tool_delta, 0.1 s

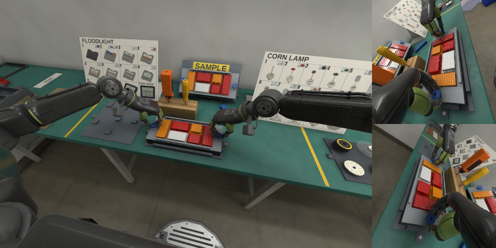R 135 455 352, 1 100 0, -86 1 51, 16, tips 14 31 124, 24 63 125, 6 60 124, -10 41 59, -21 40 53. L -140 455 406, 0 100 -1, -95 -1 -30, 16, tips 16 -32 124, 24 -64 125, 5 -62 125, -9 -40 60, -21 -41 54. Base. Head 12 48. Camera 511, 0 75 67, 100 0 0

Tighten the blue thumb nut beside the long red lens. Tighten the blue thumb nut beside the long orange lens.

R500501500499501528485t504522493i498489496m500492497r500501499l500501498 L500500498500500528485t501478492i498509497m500508496r499500498l500500499 B500500500
